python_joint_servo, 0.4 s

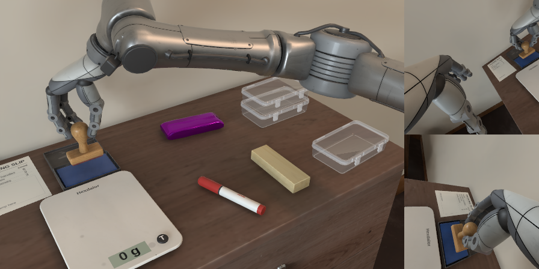R joints 88 17 -59 78 67 -70 29, 703 179 103, 0 0 -100, 66 75 0, 22, tips 15 30 134, 25 69 135, 6 69 135, -11 64 131. L joints 50 87 -6 122 88 -98 46, 531 416 271, 0 0 -100, -100 0 0, 104, tips 9 10 133, 25 -112 135, 6 -113 135, -11 -113 131. Torso joints 542. Camera 32 342 518, 71 -44 -55, -54 -84 -1
right.servo_j([1.532, 0.292, -1.038, 1.357, 1.174, -1.218, 0.515])
right.gripper.move(0.022)
right.move_thumb(0.015, 0.030, 0.134)
right.move_index(0.025, 0.069, 0.135)
right.move_middle(0.006, 0.069, 0.135)
right.move_ring(-0.011, 0.064, 0.131)
left.servo_j([0.872, 1.526, -0.101, 2.131, 1.537, -1.707, 0.806])
left.gripper.move(0.104)
left.move_thumb(0.009, 0.010, 0.133)
left.move_index(0.025, -0.112, 0.135)
left.move_middle(0.006, -0.113, 0.135)
left.move_ring(-0.011, -0.113, 0.131)
torso.move(0.542)

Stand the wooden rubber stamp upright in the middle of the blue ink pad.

right.servo_j([1.525, 0.288, -1.037, 1.348, 1.183, -1.199, 0.470])
right.gripper.move(0.008)
right.move_thumb(0.015, 0.044, 0.130)
right.move_index(0.024, 0.060, 0.133)
right.move_middle(0.006, 0.064, 0.134)
left.servo_j([0.872, 1.526, -0.101, 2.131, 1.538, -1.706, 0.806])
